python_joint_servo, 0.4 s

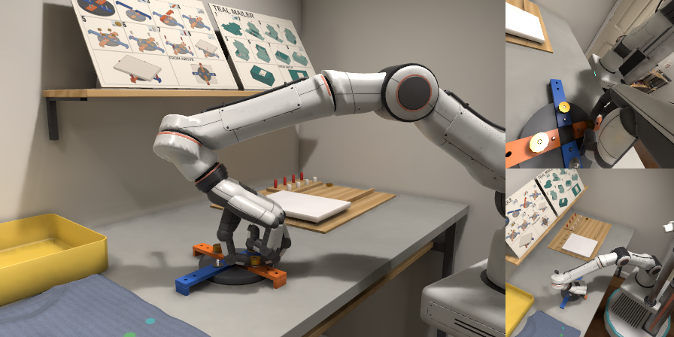R joints -59 48 59 -56 143 124, 366 466 22, 0 -1 -100, -52 -85 1, 7, tips 23 46 154, 25 84 156, 9 64 89, -14 61 79, -31 59 73. Torso joints 368. Base. Camera -263 913 358, 81 -56 -18, -57 -82 0
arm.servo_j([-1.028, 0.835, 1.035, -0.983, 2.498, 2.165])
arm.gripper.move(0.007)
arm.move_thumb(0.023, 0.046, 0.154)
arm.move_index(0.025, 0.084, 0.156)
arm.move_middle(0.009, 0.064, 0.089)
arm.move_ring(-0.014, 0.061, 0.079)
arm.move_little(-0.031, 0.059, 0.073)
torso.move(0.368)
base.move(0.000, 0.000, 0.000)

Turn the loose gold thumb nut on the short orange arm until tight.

arm.servo_j([-0.990, 0.843, 1.023, -0.869, 2.480, 2.342])
arm.gripper.move(0.000)
arm.move_thumb(0.030, 0.071, 0.142)
arm.move_index(0.030, 0.061, 0.144)
arm.move_ring(-0.015, 0.061, 0.079)
arm.move_little(-0.030, 0.059, 0.073)
